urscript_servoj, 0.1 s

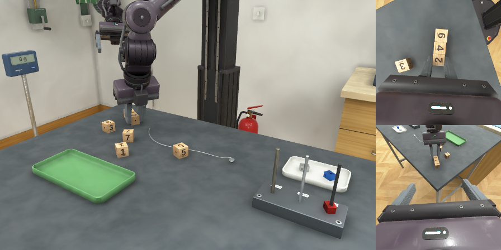R joints 7 69 -58 125 -4 -9 -144, 385 -83 166, 49 69 -52, 84 -53 10, 110. L joints 71 23 -114 51 -51 25 -169, 533 156 20, -14 -33 -93, -92 39 0, 25. Torso joints 930. Camera 1057 781 334, -71 -59 -39, -64 77 0
servoj([0.1305, 1.2034, -1.0038, 2.1845, -0.0697, -0.1591, -2.5109]) # right
rq_move(0) # right
servoj([1.2468, 0.3938, -1.9875, 0.8884, -0.8867, 0.4399, -2.9418]) # left
rq_move(198) # left
set_torso([0.930])

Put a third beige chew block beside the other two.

servoj([1.2454, 0.3900, -1.9875, 0.8851, -0.8860, 0.4403, -2.9409]) # left
rq_move(173) # left
